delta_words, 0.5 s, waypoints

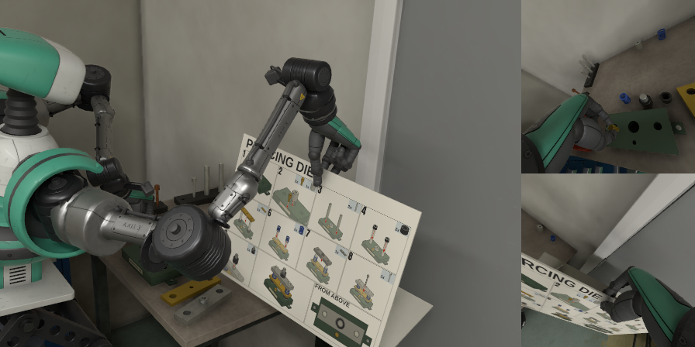R 132 504 1088, -14 98 -12, 78 18 59, 0, tips 15 39 124, 24 49 125, 8 51 124, -10 43 56, -22 42 51. L -261 809 1414, 1 100 1, -44 1 -90, 2, tips 15 -35 124, 16 -58 125, 7 -45 63, -10 -43 56, -22 -42 51. Base. Camera 907, 2 42 91, 100 -4 0

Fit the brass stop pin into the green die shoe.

R left 1 up 2t509538478i491474485m497485491r500499500l501499501 L left 6 down 26 near 27 cw 7 close 2t502486496i502513495m500500501r500500500l501501500 B500500500
